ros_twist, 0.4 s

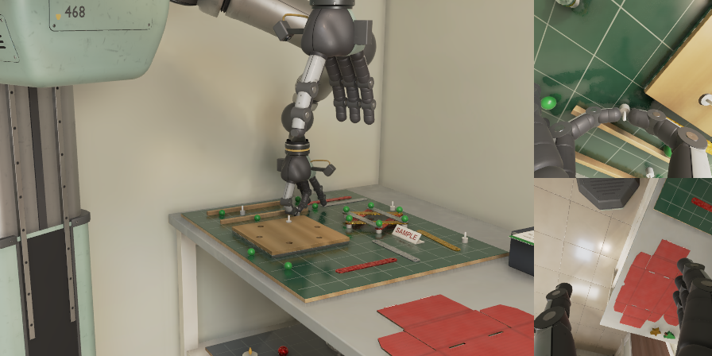R 475 98 350, 0 0 -100, 0 100 0, 126, tips 0 -75 145, 23 74 147, 0 74 147, -23 74 147. L 79 618 19, 1 1 -100, 8 -100 -1, 7, tips 0 14 129, 23 -97 133, 0 -10 131, -23 -97 134. Base. Camera 948 -688 487, -58 78 -24, 81 59 0

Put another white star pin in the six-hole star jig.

right_twist: {linear: {x: 0.000, y: 0.000, z: 0.000}, angular: {x: 0.00, y: 0.00, z: 0.00}}
right_gripper: {position: 0.126}
right_thumb: {thumb_x: 0.000, thumb_y: 0.000, thumb_z: 0.000}
right_index: {index_x: 0.000, index_y: 0.000, index_z: 0.000}
right_middle: {middle_x: 0.000, middle_y: 0.000, middle_z: 0.000}
right_ring: {ring_x: 0.000, ring_y: 0.000, ring_z: 0.000}
left_twist: {linear: {x: -0.002, y: 0.000, z: 0.033}, angular: {x: 0.00, y: 0.00, z: 0.00}}
left_gripper: {position: 0.000}
left_thumb: {thumb_x: 0.000, thumb_y: 0.000, thumb_z: 0.000}
left_index: {index_x: 0.000, index_y: 0.008, index_z: 0.005}
left_middle: {middle_x: 0.000, middle_y: 0.000, middle_z: 0.000}
left_ring: {ring_x: 0.000, ring_y: 0.013, ring_z: 0.009}
cmd_vel: {linear: {x: 0.000, y: 0.000}, angular: {z: 0.000}}
